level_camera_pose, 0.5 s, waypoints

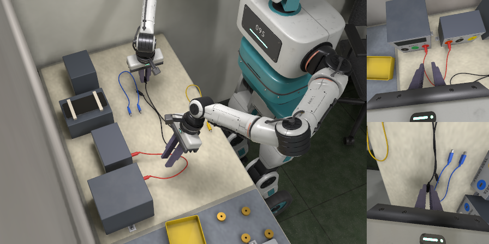R -131 1290 1141, -8 97 23, -93 1 -36, 11. L -30 1242 736, -40 90 -17, -40 0 92, 25. Base. Camera 1354, 2 81 58, 100 -2 0
R467822535492597523407501464011 L493811434460590483460500592025 B500500500

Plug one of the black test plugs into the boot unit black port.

R468807513486598511441501419000 L493811434459590483461500592025
